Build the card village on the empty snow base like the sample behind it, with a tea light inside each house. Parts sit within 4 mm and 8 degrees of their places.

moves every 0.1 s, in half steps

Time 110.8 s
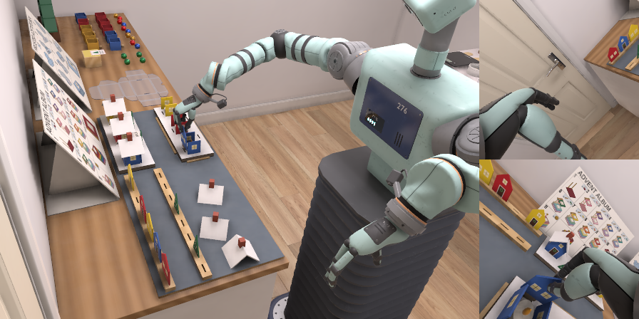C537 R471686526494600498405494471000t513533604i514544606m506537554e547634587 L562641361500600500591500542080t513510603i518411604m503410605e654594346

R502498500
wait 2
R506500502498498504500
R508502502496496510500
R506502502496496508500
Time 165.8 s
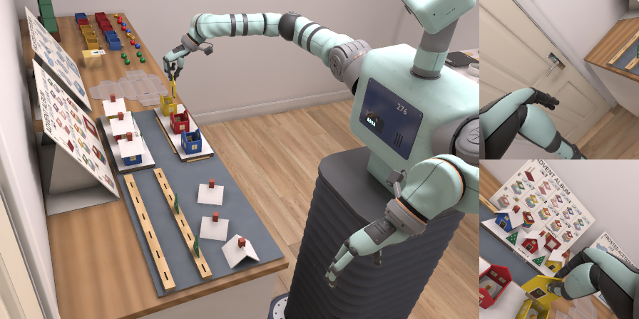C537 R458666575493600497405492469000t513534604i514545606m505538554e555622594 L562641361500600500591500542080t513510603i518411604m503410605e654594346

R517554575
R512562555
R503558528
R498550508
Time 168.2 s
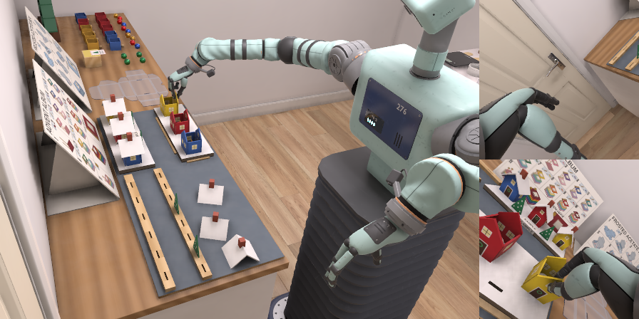C537 R458690587489599497406488468000t513534604i514545606m505538554e556640591 L562641361500600500591500542080t513510603i518411604m503410605e654594346

hold
Rt501504499i501496499
Rt500501500i500499500
Rt500499500i500501500
Rt500498500i500501500
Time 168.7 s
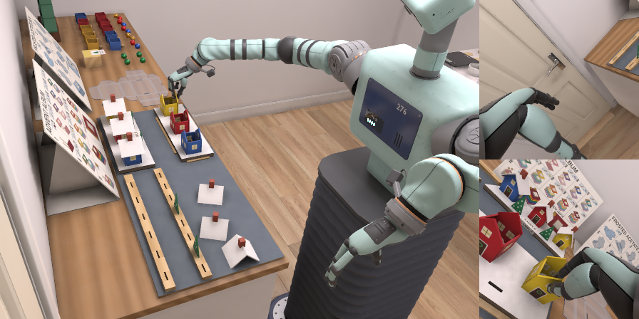C537 R458690587489599497406488468000t513533605i514546606m505537554e556640591 L562641361500600500591500542080t513510603i518411604m503410605e654594346

Rt500498500i500502500
Rt500497500i499503500
Rt500494500i499506500m500499502
Rt500495500m500498503
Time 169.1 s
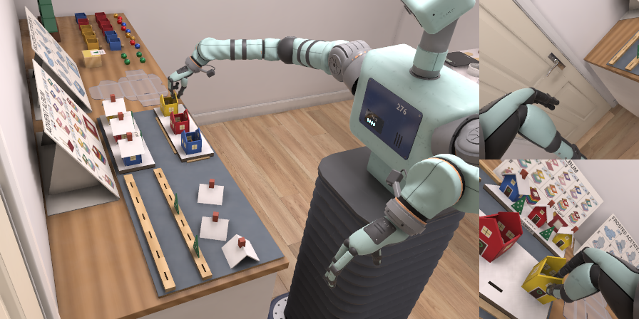C537 R458690587489599497406488468001t512529605i513549606m506537554e556640591 L562641361500600500591500542080t513510603i518411604m503410605e654594346

Rm500498504
Rm500500506
hold
hold
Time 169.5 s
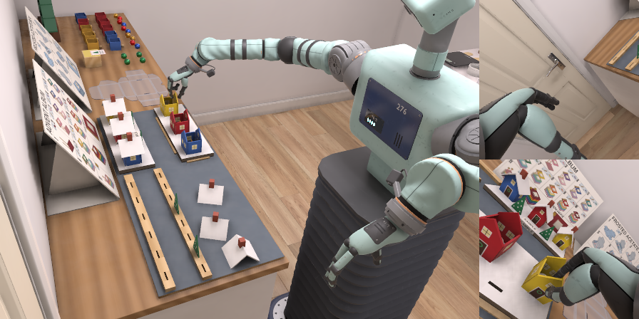C537 R458690587489599497406488468006t512526605i513553606m506536561e556640591 L562641361500600500591500542080t513510603i518411604m503410605e654594346

Ri500500499
Rm500500501
hold
hold
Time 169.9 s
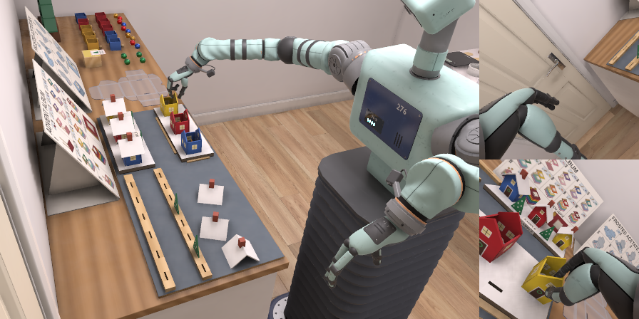C537 R458690587489599497406488468006t512526605i513552605m506536562e556640591 L562641361500600500591500542080t513510603i518411604m503410605e654594346

R502490500
R502478500
R502464498
R504448496
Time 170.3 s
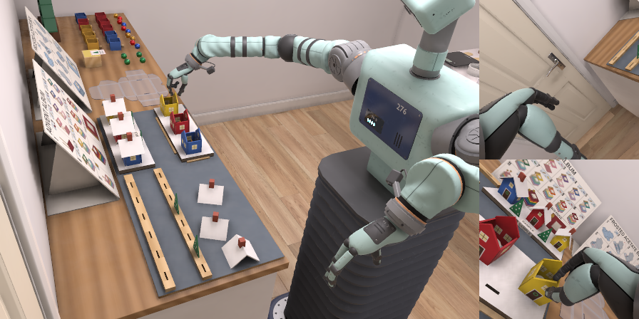C537 R458686587489599497406488468006t512526605i513552605m506536562e556638592 L562641361500600500591500542080t513510603i518411604m503410605e654594346

R505440486
R508442464
R511448440
R511458418
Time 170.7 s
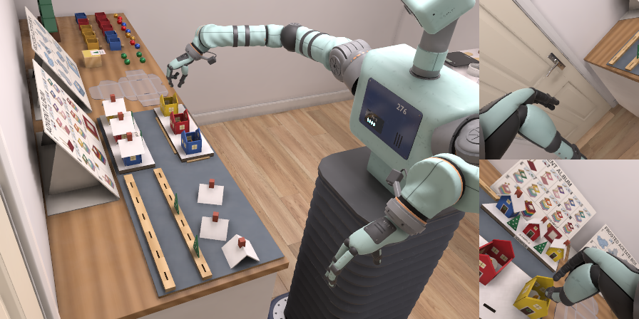C537 R459675579489599497406488468006t512526605i513552605m506536562e558629594 L562641361500600500591500542080t513510603i518411604m503410605e654594346

R514466405
R516474399498500498500
R516480397
R516484397500500498500
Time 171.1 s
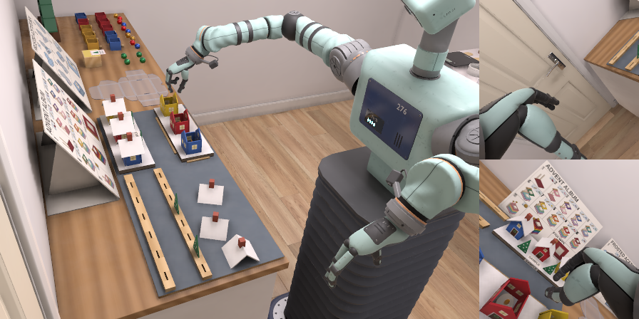C537 R461670560489599497406489468006t512526605i513552605m506536562e556620594 L562641361500600500591500542080t513510603i518411604m503410605e654594346

R516486397
R516488397
R516490397
R516494397498500498500
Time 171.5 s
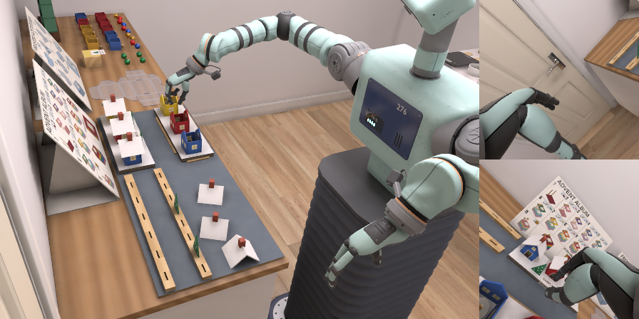C537 R465668534490599498406490468006t512526605i513552605m506536562e548620590 L562641361500600500591500542080t513510603i518411604m503410605e654594346

R516496397
R514498397
R514500397
R516502397
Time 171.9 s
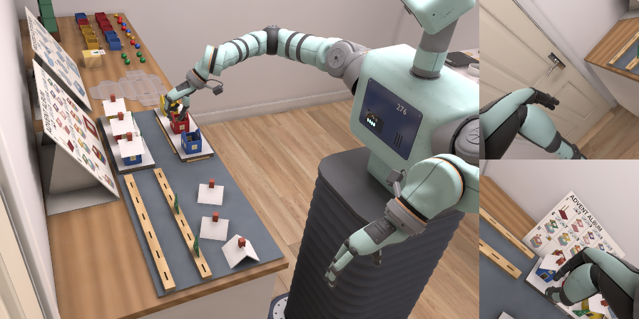C537 R467668514491600497405491469006t512526605i513552605m506536562e537631580 L562641361500600500591500542080t513510603i518411604m503410605e654594346

R516504397
R516506397500502498500
R516508397
R516512399
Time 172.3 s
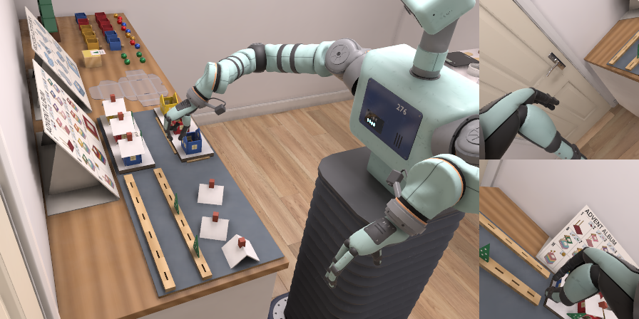C537 R470670488492600498405492470006t512526605i513552605m506536562e526640564 L562641361500600500591500542080t513510603i518411604m503410605e654594346

R516518401
R516524403
R514532409
R513540421498500498500
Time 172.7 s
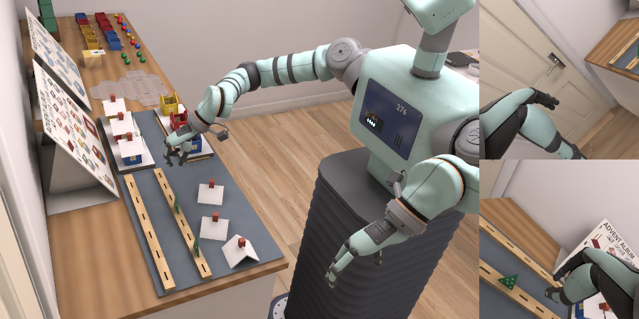C537 R473675469492600498405492470006t512526605i513552605m506536562e520647546 L562641361500600500591500542080t513510603i518411604m503410605e654594346

R511550440
R507562466
R505564486
R502558498
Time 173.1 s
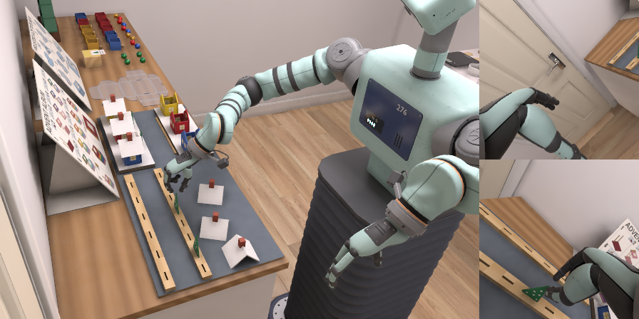C537 R475688457494600498405493470006t512526605i513552605m506536562e522654537 L562641360500600500591500542080t513510603i518411604m503410605e654594346

R502544504
R502532504
R500518502
hold
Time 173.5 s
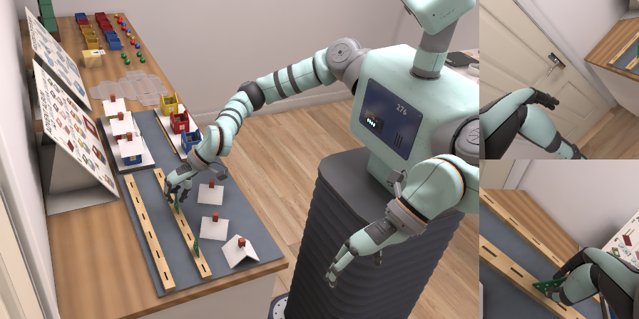C537 R475697457493600497405493470006t512526605i513552605m506536562e523658537 L562641361500600500591500542080t513510603i518411604m503410605e654594346

R502498502
hold
hold
hold
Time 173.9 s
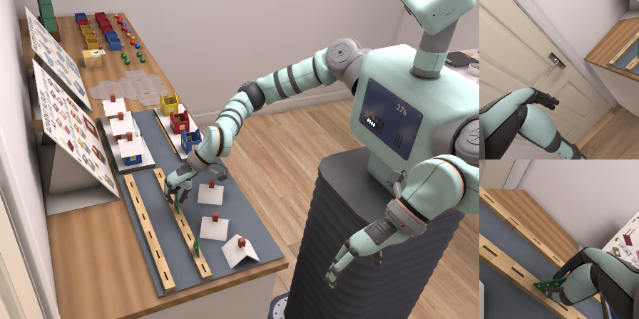C537 R475698457493600497405493470006t512526605i513552605m506536562e524658537 L562641361500600500591500542080t513510603i518411604m503410605e654594346

hold
R500498504
hold
hold
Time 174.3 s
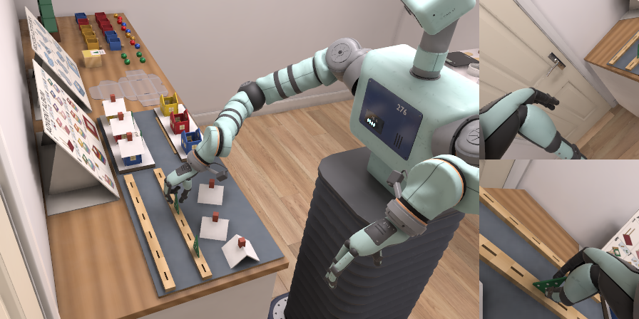C537 R474698457493600497405493470006t512526605i513552605m506536562e524658537 L562641361500600500591500542080t513510603i518411604m503410605e654594346

hold
Rt500502499
Rt500506500i500496501
Ri500496500
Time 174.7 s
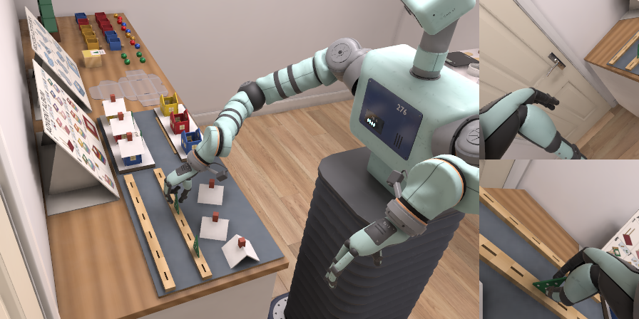C537 R474698457493600497405493470004t512528604i513552606m506536562e524658537 L562641361500600500591500542080t513510603i518411604m503410605e654594346

Ri501494500
Rt500505500i501493500
Rt500506500
Rt500502499
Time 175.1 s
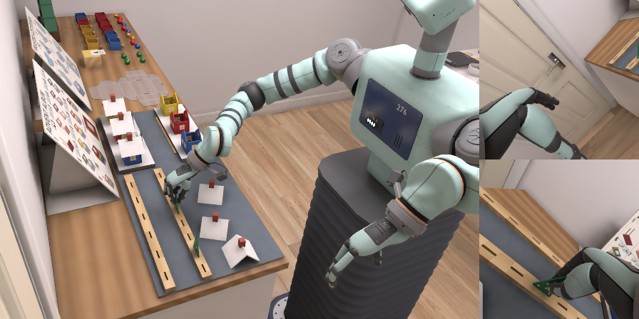C537 R474698457493600497405493470000t512533605i514546606m506536562e524658537 L562641361500600500591500542080t513510603i518411604m503410605e654594346

R502490502t501505498i501494498m500500499
R502478502t501507497i501492497m500500497
R500458504t501509497
R500440508i501492497m500500497
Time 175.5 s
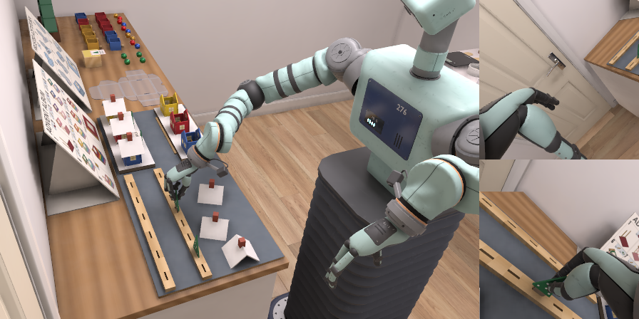C537 R475695457493600497405493470000t513533605i514545606m506536560e523656537 L562641361500600500591500542080t513510603i518411604m503410605e654594346

R501428520m500500497
R500418538
R500422558
R497432576m500500497
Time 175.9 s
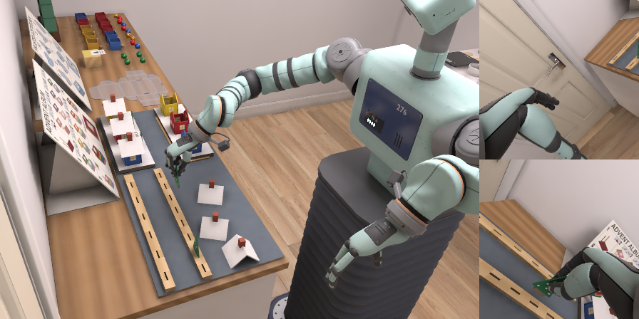C537 R474677465493600497405492470000t512534605i514545606m506536557e521649544 L562641360500600500591500542080t513510603i518411604m503410605e654594346

R496446590
R496456598
R496464602
R498472602
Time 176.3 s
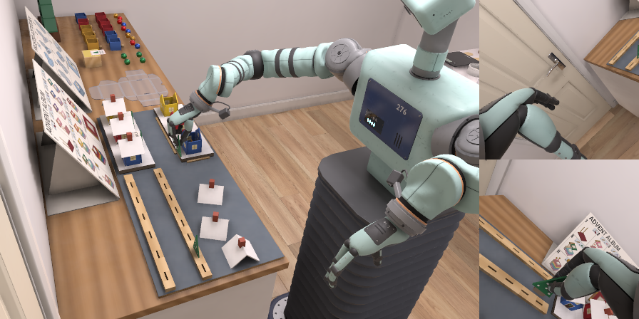C537 R473667486493600497405492470000t512534605i514545606m506536555e525641563 L562641361500600500591500542080t513510603i518411604m503410605e654594346

R498480602
R496482604
R496486604
R496492604
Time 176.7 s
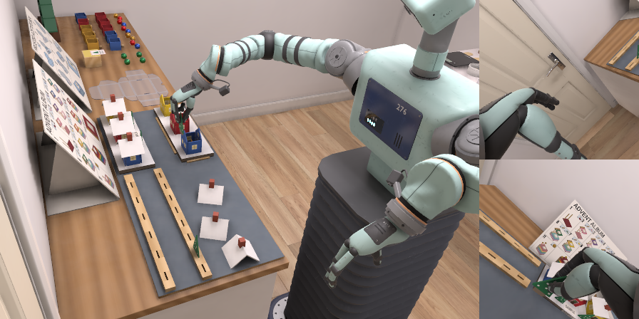C537 R472664508493600497405492470000t512534605i514545606m506536555e537631580 L562641361500600500591500542080t513510603i518411604m503410605e654594346

R498494604
R498496604
R498500602
R498504602
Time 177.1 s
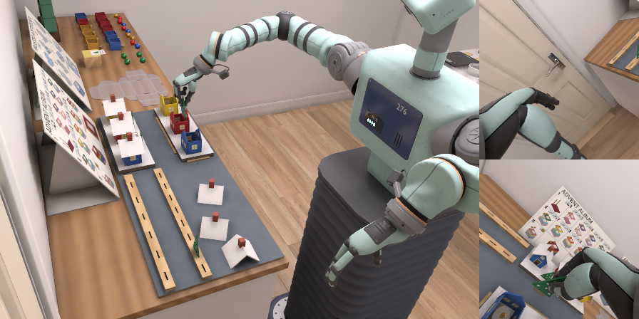C537 R471663531493600496405492470000t512534605i514545606m506536555e550618591 L562641361500600500591500542080t513510603i518411604m503410605e654594346

R496510602e549490526 Le498500498
R498514604502500500500e547522524 Le500500498
R498520604e545532522
R498528600
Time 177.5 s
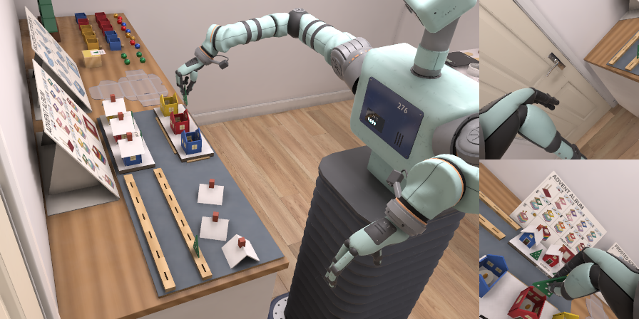C537 R470667553493600497405492469000t512534605i514545606m506536555e560619596 L562641361500600500591500542080t513510603i518411604m503410605e654594346

R498536594
R498546588
R499558570
R500566546
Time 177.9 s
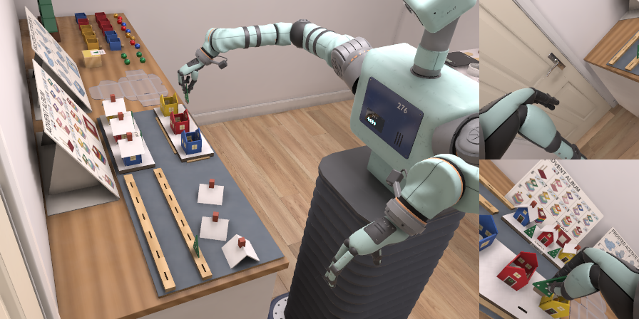C537 R470675571493600497405492469000t512534605i514545606m506536555e565629597 L562641361500600500591500542080t513510603i518411604m503410605e654594346

R501564524
R502554510
R502540502
R504528498
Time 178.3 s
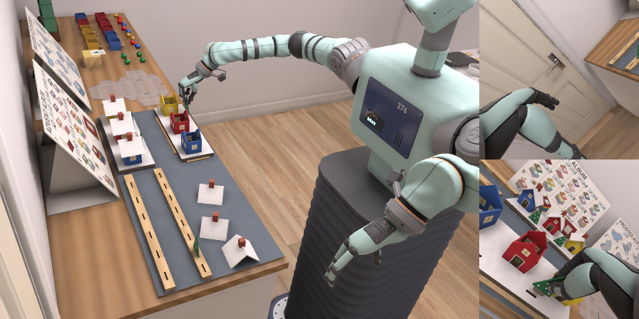C537 R469690576493600497405493469000t512534605i514545606m506536555e565637596 L562641361500600500591500542080t513510603i518411604m503410605e654594346

R504514498
hold
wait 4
R502496498
hold
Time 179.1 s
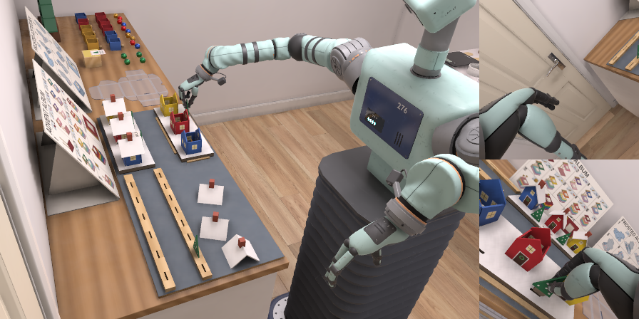C537 R469693576493600497405493469000t512534605i514545606m506536555e565639595 L562641361500600500591500542080t513510603i518411604m503410605e654594346

hold
hold
R504498500500500504500
R506500500500502508500
R506502500500502508500
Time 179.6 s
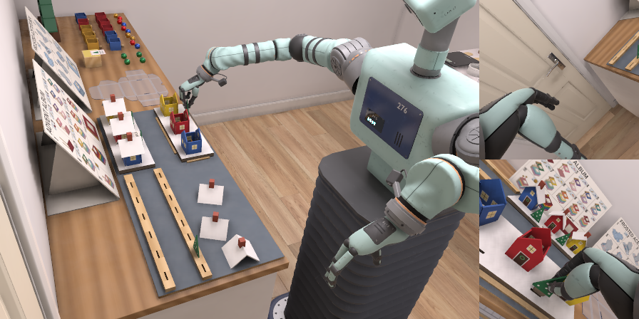C537 R470693576490599497405490470000t512534605i514545606m506536555e567639595 L562641361500600500591500542080t513510603i518411604m503410605e654594346

R504504498
R502504498
R502506500
R502508500
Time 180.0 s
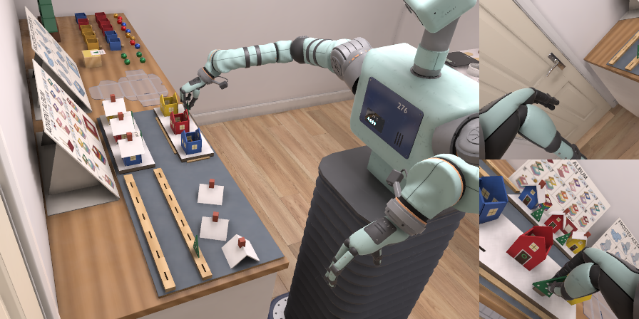C537 R470695575489599497405488470000t512534605i514545606m506536555e568641595 L562641361500600500591500542080t513510603i518411604m503410605e654594346

R502508500
R502506500
R502504500
hold
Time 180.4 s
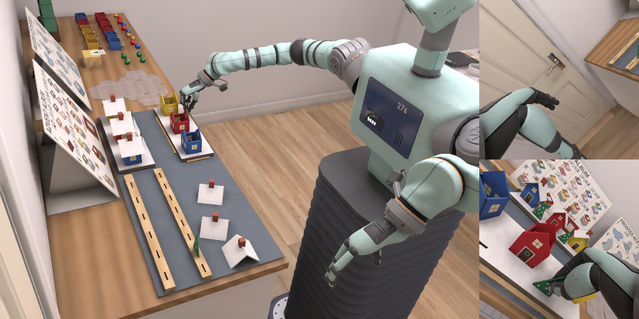C537 R470697575489599497405488470000t512534605i514545606m506536555e567643595 L562641361500600500591500542080t513510603i518411604m503410605e654594346

hold
Rt501507498i501493498m500501499
Rt501503499i501497499m500501500
Rt500499500i500500499m500499500
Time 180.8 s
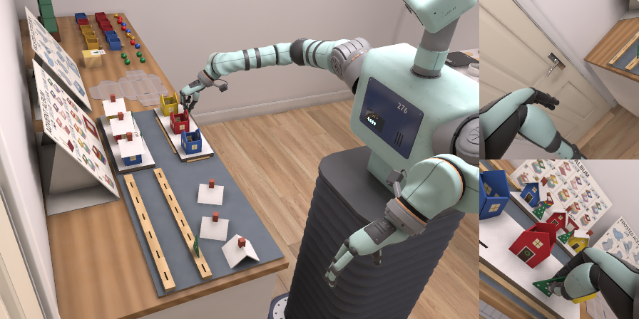C537 R470697575489599497405488470000t513534605i514545606m506537554e567643595 L562641361500600500591500542080t513510603i518411604m503410605e654594346

Ri500501500m500499501
Rt500498500i500502500
Rt500498500i500502500
Rt500496500i499504500
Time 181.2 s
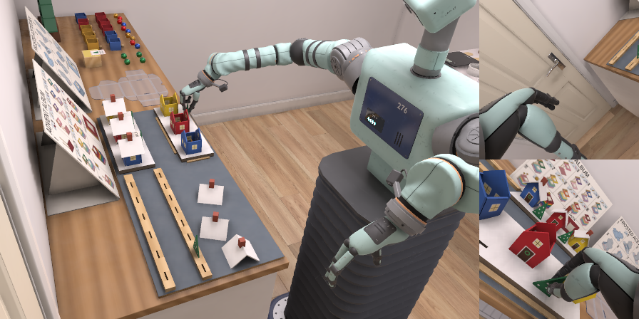C537 R470697575489599497405488470000t512531605i514547606m506536555e567643595 L562641361500600500591500542080t513510603i518411604m503410605e654594346

Rt500495500i499506500m500500502
Rm500499503
Rm500500505
hold
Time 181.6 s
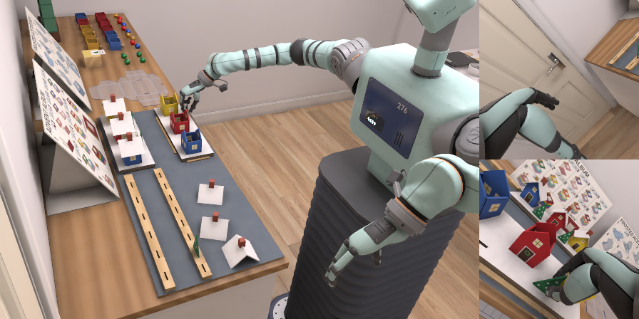C537 R470697575489599497405488470004t512527605i513552606m506536557e567643595 L562641361500600500591500542080t513510603i518411604m503410605e654594346

Rm500501503
hold
R502486498m499500502
R502472498
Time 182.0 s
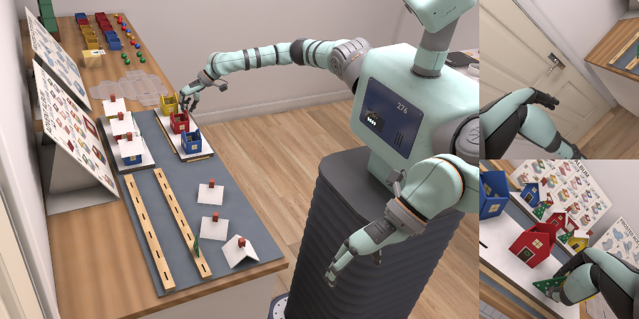C537 R470696575489599497405488470006t512527605i513553606m506536561e567642595 L562641361500600500591500542080t513510603i518411604m503410605e654594346

R502454500
R502438498
R505436488
R507440470
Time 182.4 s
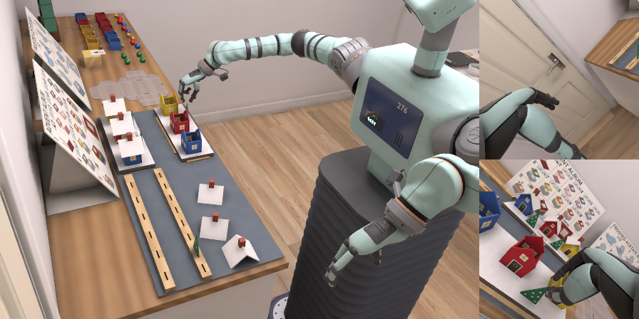C537 R470685574489599497405488470005t512527605i513553606m505536562e568635597 L562641361500600500591500542080t513510603i518411604m503410605e654594346

R510448444
R513458421
R516466405
R516472397e476490493
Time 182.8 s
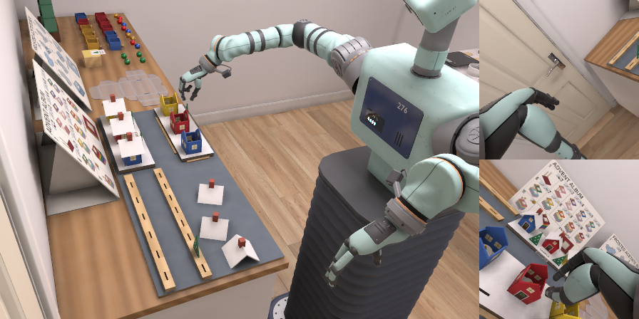C537 R472676558488599498405488470005t512527605i513553606m505536562e565627598 L562641361500600500591500542080t513510603i518411604m503410605e654594346

R517478395
R517482395498500498500
R519486395
R519488395
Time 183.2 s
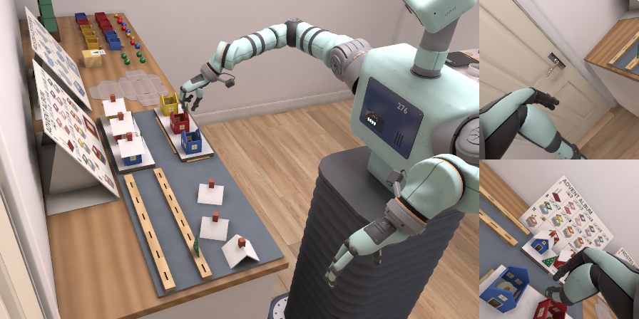C537 R475673535489599498405489471005t512527605i513553606m505536562e556626594 L562641361500600500591500542080t513510603i518411604m503410605e654594346

R517488395e444536462
R517490393498498498500
R519492393
R519494395
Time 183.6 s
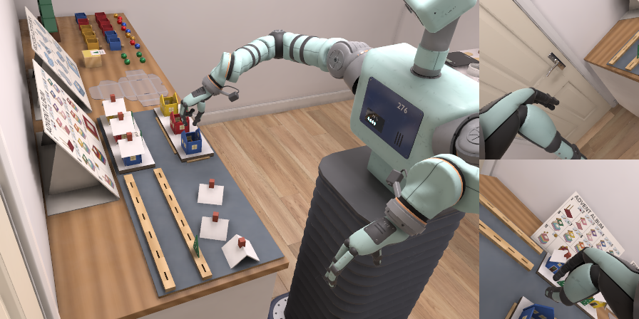C537 R478672514490599497405490470005t512527605i513553606m505536562e543635584 L562641361500600500591500542080t513510603i518411604m503410605e654594346

R517494395
R519496393
R519498393
R519500395500500498500
